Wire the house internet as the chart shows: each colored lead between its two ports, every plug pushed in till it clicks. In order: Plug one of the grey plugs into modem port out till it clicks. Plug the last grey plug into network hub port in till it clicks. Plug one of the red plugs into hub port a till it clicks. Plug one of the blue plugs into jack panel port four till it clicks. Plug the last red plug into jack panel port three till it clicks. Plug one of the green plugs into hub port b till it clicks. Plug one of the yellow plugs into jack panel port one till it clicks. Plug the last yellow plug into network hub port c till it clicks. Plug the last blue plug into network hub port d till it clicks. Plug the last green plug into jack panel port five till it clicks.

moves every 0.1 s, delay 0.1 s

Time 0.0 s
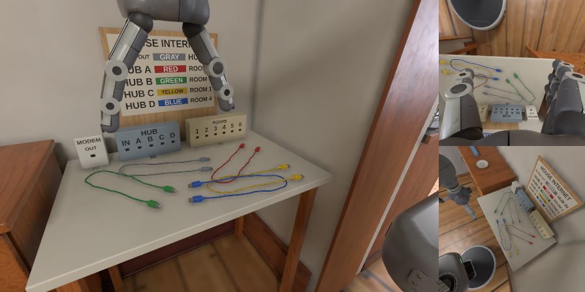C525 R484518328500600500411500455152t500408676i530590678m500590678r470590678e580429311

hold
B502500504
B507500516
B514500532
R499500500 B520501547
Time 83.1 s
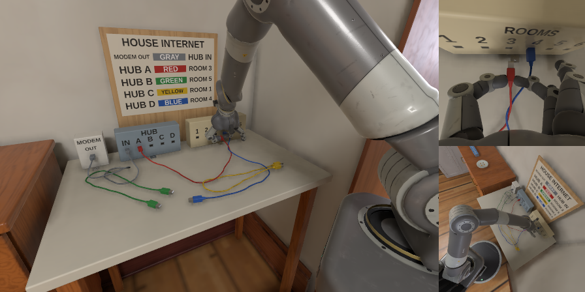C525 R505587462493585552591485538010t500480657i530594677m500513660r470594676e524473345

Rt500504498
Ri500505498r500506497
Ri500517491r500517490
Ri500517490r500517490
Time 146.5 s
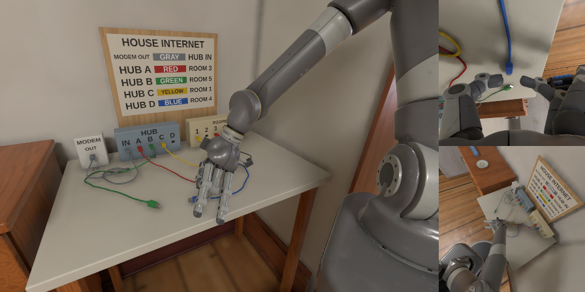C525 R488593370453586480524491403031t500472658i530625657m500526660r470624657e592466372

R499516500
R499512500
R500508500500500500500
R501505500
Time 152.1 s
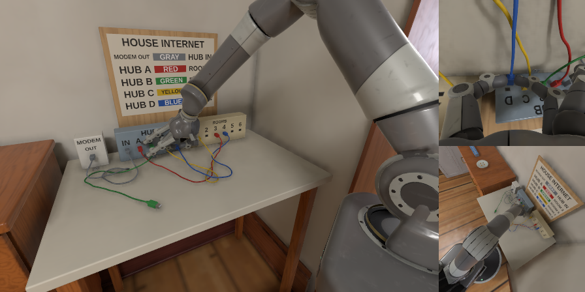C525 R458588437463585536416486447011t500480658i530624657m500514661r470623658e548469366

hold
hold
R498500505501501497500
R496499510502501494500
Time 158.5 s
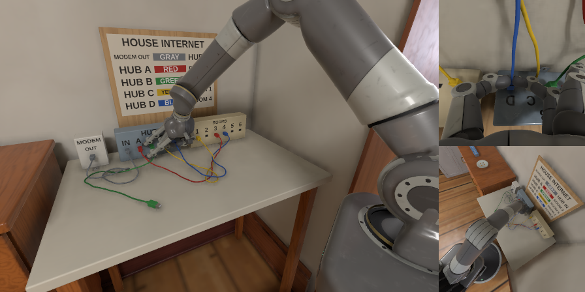C525 R456588444472586542413496450009t500482657i530617663m500515659r470619662e540473365

R504490493i500508493m500510501
R504485488500501500500t500496500i500504496m500503500
R505483485501502500500t500499500m500499500
R506482482502507501500t500501500i500500499
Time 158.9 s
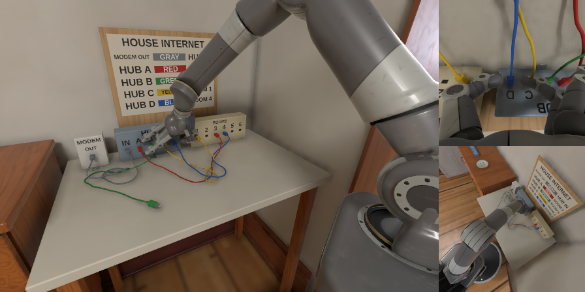C525 R457584441472586542413496450033t500471658i530625657m500527660r470624657e542470362

R507482478504513502500i500499500e499484469
R506482474506517502500e496486467
R504486474507520501500e492491470
R502490475508521501500i500500501e487496472
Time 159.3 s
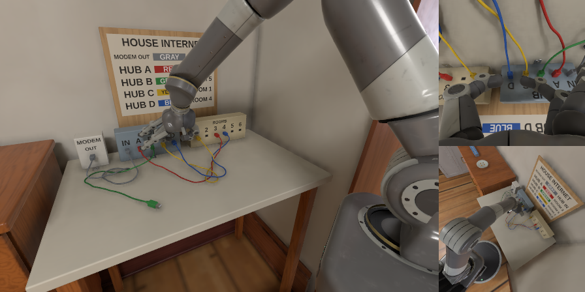C525 R460576431478583551406496466031t500472658i530624657m500526660r470624657e542463349

R502491473509523500500e482500472
R502488471510525500500i500500501
R502487470510524499500
R501489473509522498500
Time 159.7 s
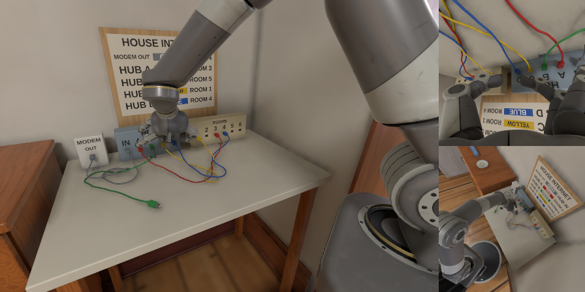C525 R462571420497575566400496499031t500472658i530625657m500526660r470624657e536462337

R501492477507518498500
R500494481505513498500i500501499
R500496488503507498500
Ri500502498
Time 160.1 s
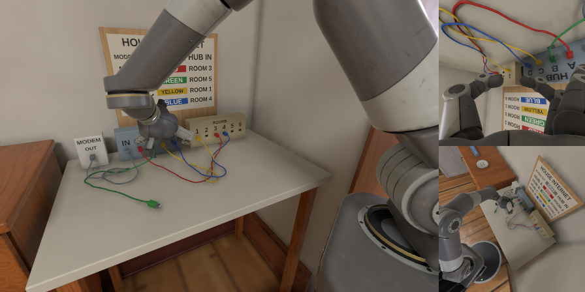C525 R463567409517568572404496526031t500472658i530623658m500526660r470624657e527466330

hold
hold
hold
R499494498499505500500
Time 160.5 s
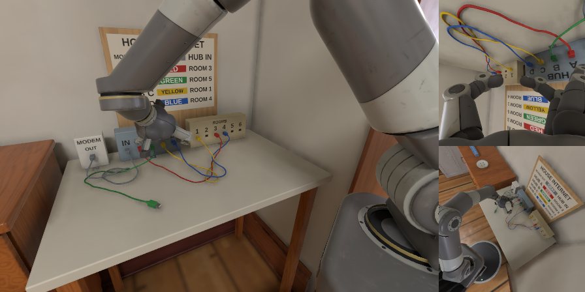C525 R463566408518567572404497527031t500472658i530623659m500526660r470624657e527466329

R499489495499510501500
R497492488498516502500
R496498481496522502500
R494505476496526503500
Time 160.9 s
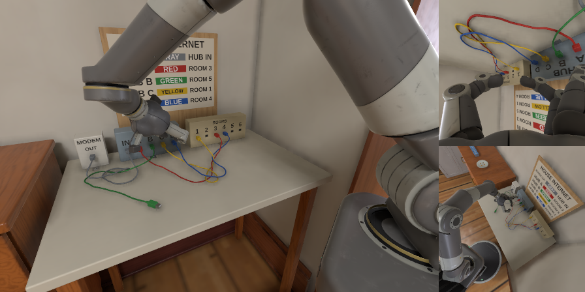C525 R462563403533570563413496549031t500472658i530623659m500526660r470624657e522470329

R493510474496529503500
R493512472497530504500
R493513473497530505500
R495513473498529505500
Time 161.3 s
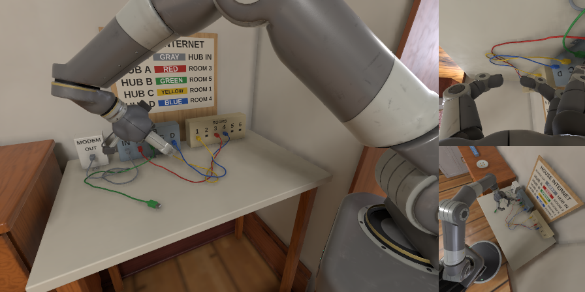C525 R460568392550575544439495579031t500472658i530623659m500526660r470624657e513478330

R495513474498529505500
R494514474498530505500
R494514475499530506500
R495515475500530506500
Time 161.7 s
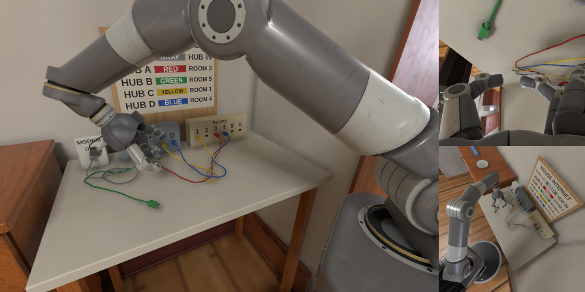C525 R457574379557580517481493598031t500472658i530623659m500526660r470624657e506488333

R496515476501529505500
R496518479501527505500
R496520482501524505500
R498521488501518504500
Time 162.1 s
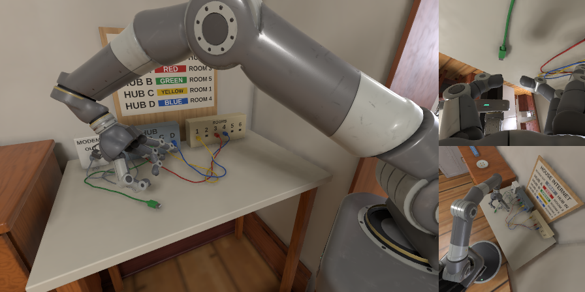C525 R455583367552585492528492596031t500472658i530623659m500526660r470624657e505491336

R499520494501511502500
R499512498500505501500
Re502499504
hold
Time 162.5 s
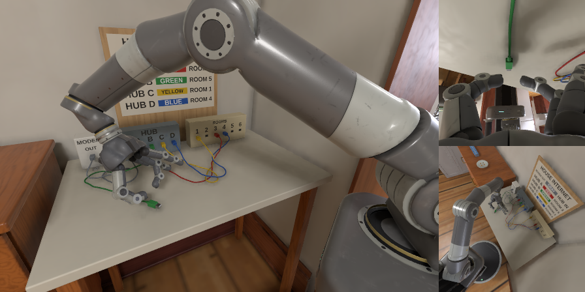C525 R454588365550586487538492592031t500472658i530623659m500526660r470624657e504492337

hold
R500500500
hold
hold
R499510500500498500500
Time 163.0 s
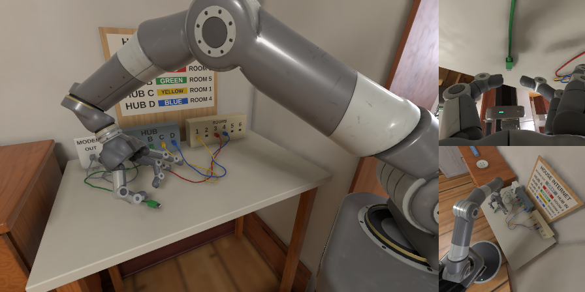C525 R454588365549586488538492592031t500472658i530623659m500526660r470624657e504492338

R497521501501497500500
R497523501
R499519500
R500513500500499501500
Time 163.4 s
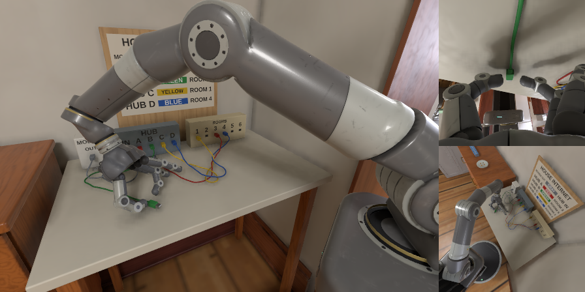C525 R453597366550586489535491593031t500472658i530623659m500526660r470624657e502497338

R500508500
R500505501
Ri500502498
Rt500499502i500502498
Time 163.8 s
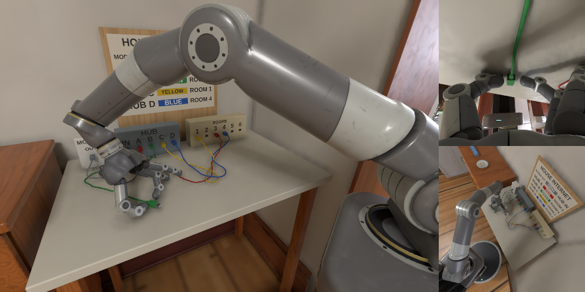C525 R453598365549587490534492594030t500473656i530623658m500526660r470624657e502497338

Ri500503498
Rt500502502i500502498m500496500
Rt500510502m500488500
hold
Rt500509501m500495500
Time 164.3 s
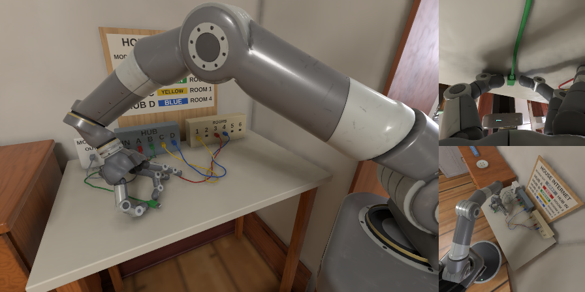C525 R453598365549587489534492594018t500478657i530625657m500519660r470624657e502497338

Rt500497500i500499501m500498498r500500501
Rt500502497i500495504m500487492r500498502
Rt500508494i500493506m500477485r500493506
Rt500513492i500493506m500474483r500493506
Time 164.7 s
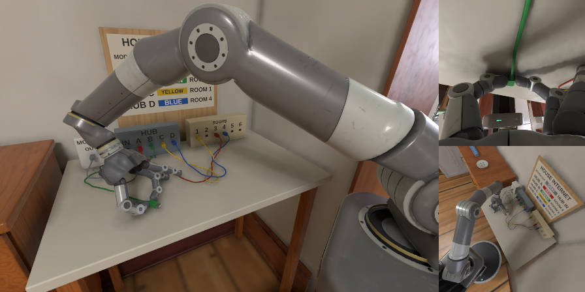C525 R453599366549587490534492594011t500480655i530624658m500514658r470623658e502497338

Rt500514493i500492506m500477485r500492506
Rt500516493m500475485r500492506
Ri500492506r500492506
Rr500492505
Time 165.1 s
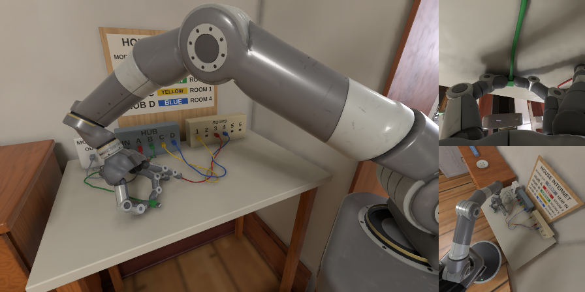C525 R453599366549587491534490593010t500480655i530621660m500513658r470614666e501497338

Rt500515493i500492506r500492505
R501502500t500513494m500477486r500492505
R501499500m500478487r500492505
R501495499t500512494i500492506m500479487r500492504
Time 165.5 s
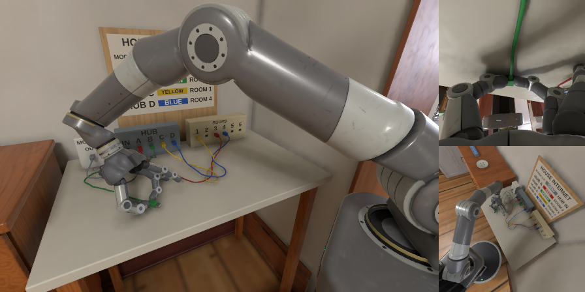C525 R453599366549587491534490593010t500480656i530620661m500513659r470604672e502497337

R501489499i500492506m500480488
R501485500i500492505m500481489r500496502
R503482504499496500500t500509496i500492505m500485492r500495502
R506480509500490500500t500505498i500492505m500490495r500494502
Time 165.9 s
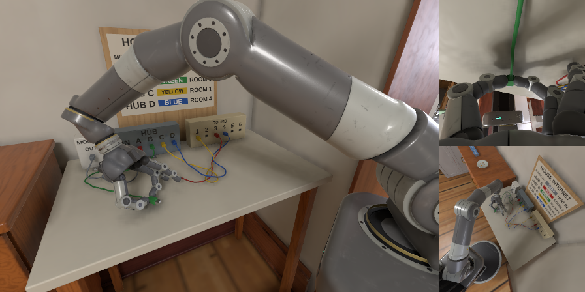C525 R454594366549586491534491594010t500480656i530610668m500513659r470597676e503494337

R514478517500483500500t500504499i500492505m500492497r500496501
R522478525500478499500i500492505r500499500
R528479533501474499500t500506498i500491504m500490495r500502499
R532482538501472500500t500507497i500492504m500488493
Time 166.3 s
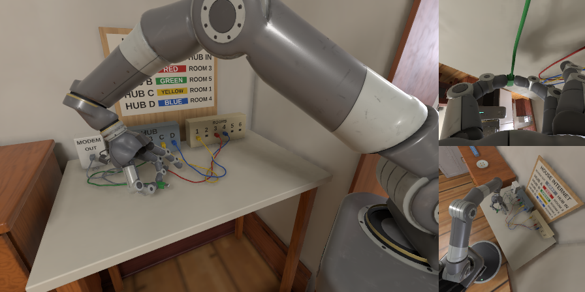C525 R461584375550586505506491599011t500480657i530601674m500514660r470592677e511483336

R534486539501472500500t500508496m500487492
R535489540501472500500i500498501m500485491r500502500
R535491541501472500500t500509495m500484490
R536492541502472500500t500510495m500483490
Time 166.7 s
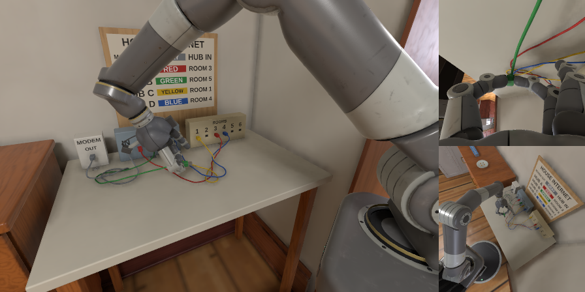C525 R476578394543586526464490593010t500480657i530594676m500513660r470595676e524469336

R536494541502471500500t500512494m500481489
R535495541501471500500
R535497542501472500500
R535499542501472501500
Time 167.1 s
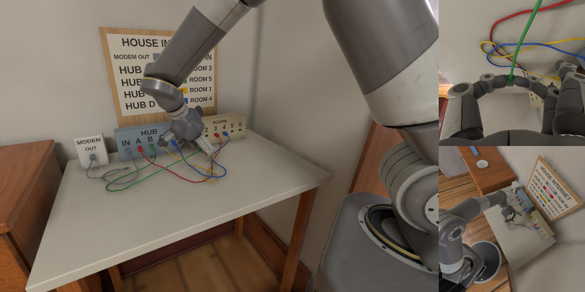C525 R491576413527586543427489568010t500481656i530594676m500513660r470595677e540459337

R534500543500472501500
R533501542500472501500
R529502538501475501500t500511495m500482490
R525502533501479501500
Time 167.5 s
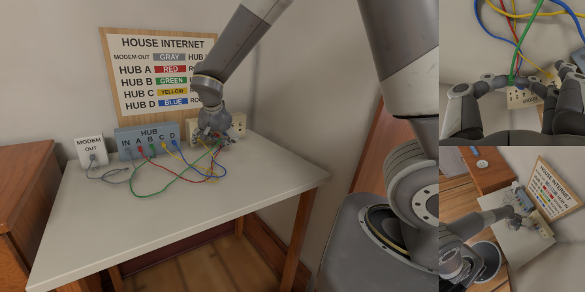C525 R503576430508586550407488535010t500481656i530594676m500513660r470595677e551455339

R521503530500481501500
R517504526500483501500
R515503522500486501500t500510495m500483491
R513503520500487501500e515502515
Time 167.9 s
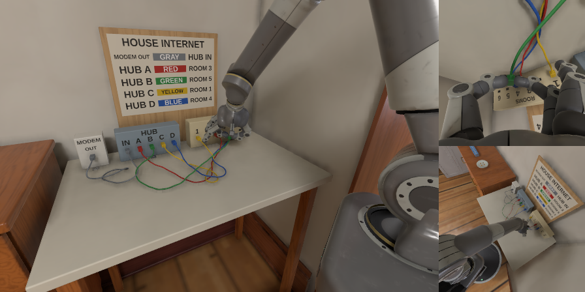C525 R513578444491586550401487503010t500481657i530594676m500514660r470595677e561455347

R513503520500487501500t500509495e517503517
R512505520500487501500t500509496e521505520
R512506520500487501500m500484492e524507523
R511505520500487500500e526508524
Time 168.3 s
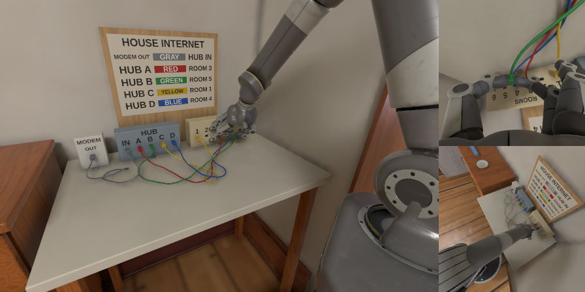C525 R518580453480586547402486484010t500481657i530594676m500514660r470595677e570457356

R510505520500487500500e528509525
R510506521500487501500t500508496m500485492e530512526
R510510525500484501500e535518532
R509512528500482501500
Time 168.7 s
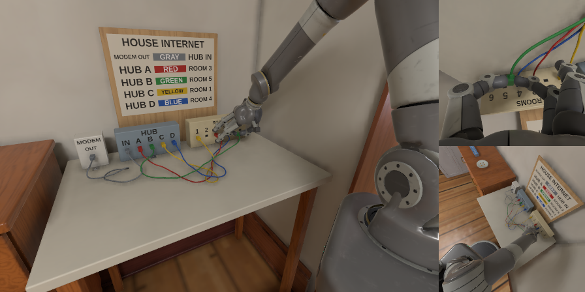C525 R522582461472586543406486468010t500481657i530594676m500514660r470595677e579460364

R506513525500485501500m500486492
R502511518500490501500
R499506508
R500502502501499501500t500507497m500486493r500499500
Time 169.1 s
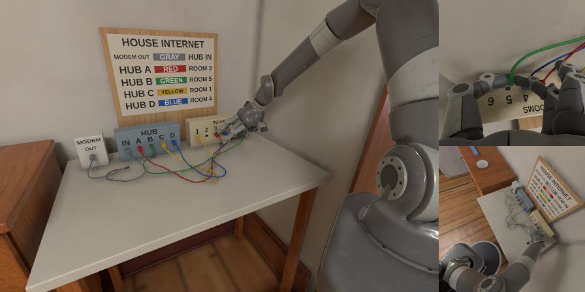C525 R524587471463586536416485448010t500481657i530594676m500514660r470595677e592470378

Rt500504499i500499500m500490496
R500500500500500500500m500492496
hold
Ri500501500
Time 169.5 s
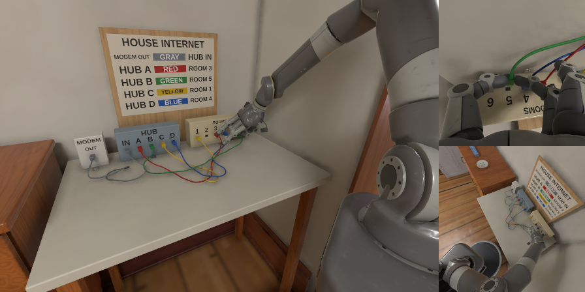C525 R524588472462585536417485447011t500480658i530593676m500514661r470594677e593471379

Ri500507497r500508496
Ri500517491r500517491
Ri500517490r500517490
Ri500517489r500517489
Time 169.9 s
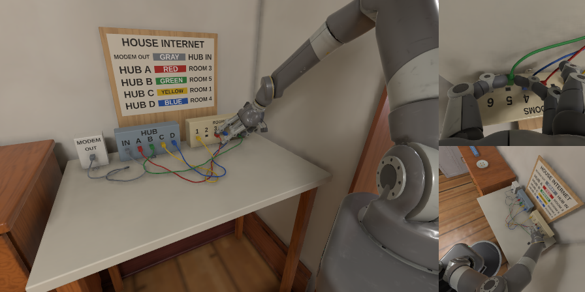C525 R524588472462585536416485447011t500480658i530607669m500514661r470608669e593471379

Ri500515489r500516488
hold
Ri500508494r500509493
Ri500505496
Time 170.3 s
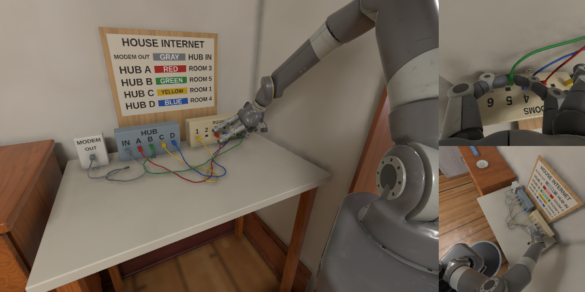C525 R524588472462585536416485447011t500480658i530621659m500514661r470623658e593471379

hold
hold
R498500504501499497500
R496500508503498494500
R495500509503498493500
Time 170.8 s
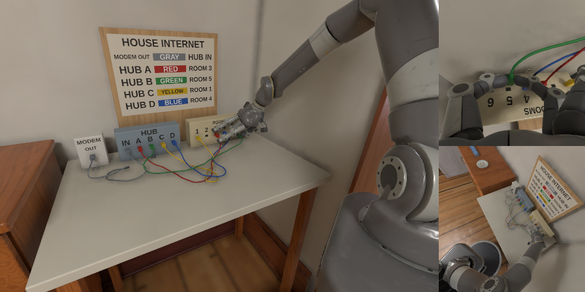C525 R524588473463586536417487447011t500480658i530625656m500514661r470627655e591471379

R496499509503499493500
R496499509
R496499506501500498500
R498500506
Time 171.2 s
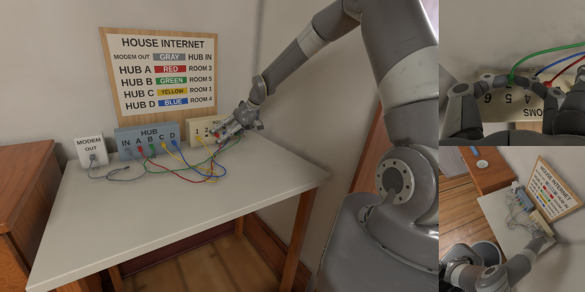C525 R522588477470587539417496444011t500480658i530625656m500514661r470627655e583471379

R497500506
R497500507
R497499507
hold
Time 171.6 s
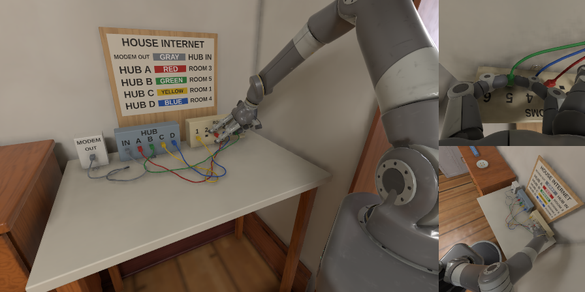C525 R521587480471587539417497445011t500480658i530625656m500514661r470627655e582473381

R498500502
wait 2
R499500501t500502499m500496498
R499500500t500500501m500499500
Rt500498500m500501500
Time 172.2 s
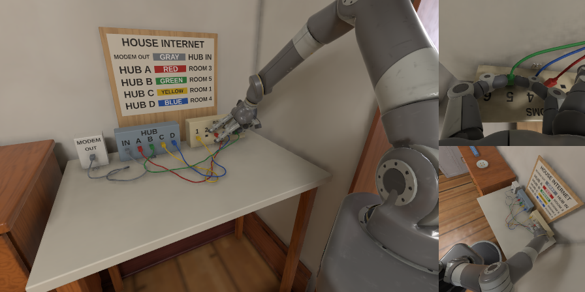C525 R521587480471587539417497445012t500480657i530625656m500514661r470627655e582473381

R500501500t500497500m500502500
R502501496500501500500t500496500m500503500
R503501492500502501500t500495500m500507500
R504502490500503501500t500498500m500507499r500499501
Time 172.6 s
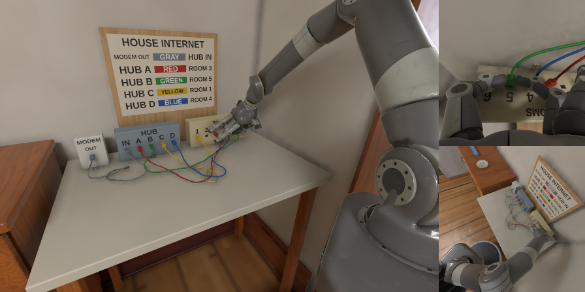C525 R521588479471587540416497446018t500476658i530625656m500517661r470627655e582472380

R504503491501503500500t500501500i500500501m500504499
R502502494t500501500
Rm500499500r500499501
R501500500
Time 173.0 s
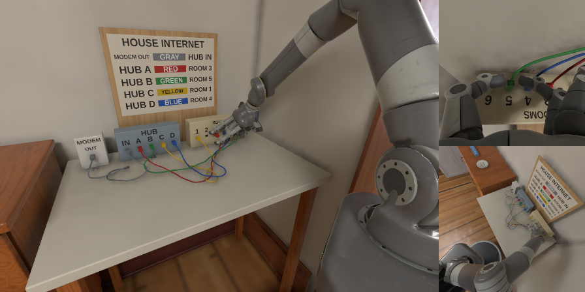C525 R522588476472586541415497448024t500476658i530625657m500522660r470626656e581470378

hold
Rt500504500m500496500
Rt500505500m500495500
Rm500495500
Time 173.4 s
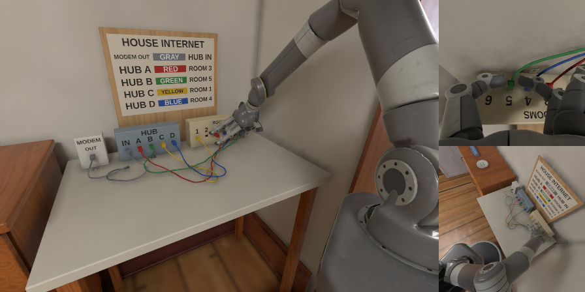C525 R522589476472587541415497448021t500476658i530624658m500521660r470625657e581470378

Rt500504500m500495500
Rm500495500
Rt500503500m500495500
Rt500504500m500495500
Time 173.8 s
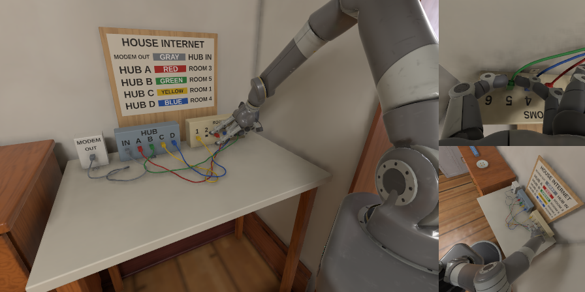C525 R522589476472587541415497448010t500481658i530624658m500515660r470625657e581470378

Rt500504500m500495500
Rt500504500m500494500
Rt500504500m500494500
Rt500500499m500494499
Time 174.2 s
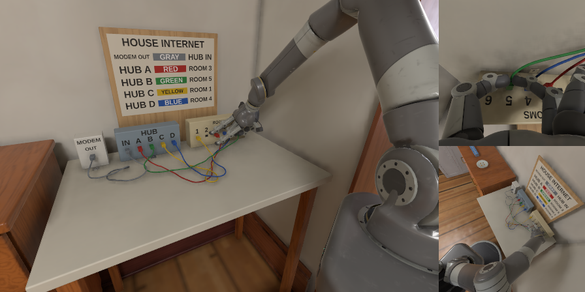C525 R522589476472587541415497448002t500485658i530624658m500510661r470625657e581470378

Rt500504498i500499500m500493496r500498501
Rt500505497i500498502r500497503
Ri500498502r500496504
Ri500499500r500494505
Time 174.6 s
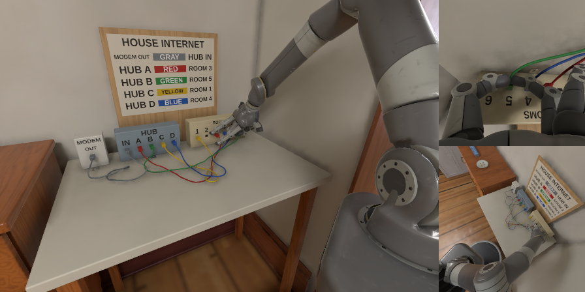C525 R522589476472587541415497448000t500485659i530621661m500508661r470623658e581470378

R498500503i500499501m500493496r500497503
R497500505t500505497i500498501m500492495r500499501
R495499508t500506497i500495504r500502499
R494499510i500496503m500491495
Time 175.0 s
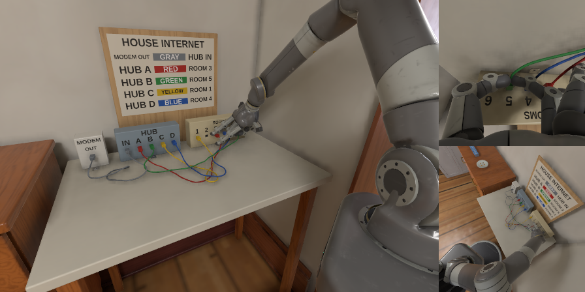C525 R522589476472587541414497448000t500486658i530618662m500508660r470617664e580471379

R493500511t500506497i500495503m500490495
R492499512t500507497i500497502m500489494r500498501
R490499514t500507497i500497502m500488494r500497502
R489499515r500496503
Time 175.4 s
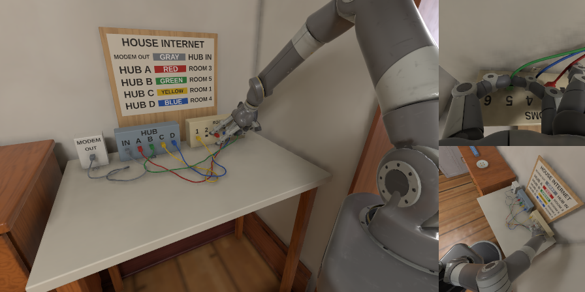C525 R521589478472587541414497449000t500486658i530614666m500508660r470617663e580472380

R490499515t500508497i500498502m500487494r500496503
hold
Rt500509496i500497502m500485493r500497502
Ri500499500
